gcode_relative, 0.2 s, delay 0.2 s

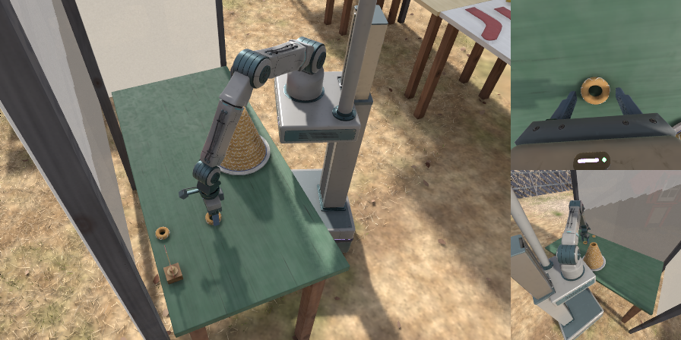R 426 469 30, 0 0 -100, 34 -94 0, 73. Base. Camera 293 1309 1207, -2 -66 -75, -100 3 0

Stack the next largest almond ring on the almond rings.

G91 G1 X0.3 Y0.3 Z-3.5
